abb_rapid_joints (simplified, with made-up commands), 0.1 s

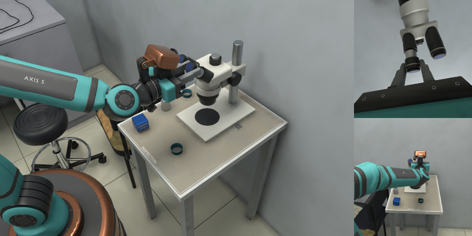R joints 2 -17 134 -52 -38 45, 635 91 290, 89 46 -1, -46 89 0, 35. Camera 516 -572 777, 7 70 -71, 99 -16 -5
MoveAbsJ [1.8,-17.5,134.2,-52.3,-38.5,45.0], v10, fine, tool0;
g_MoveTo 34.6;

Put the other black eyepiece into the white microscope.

MoveAbsJ [1.3,-16.7,134.2,-50.9,-38.7,43.6], v60, fine, tool0;
g_MoveTo 22.6;
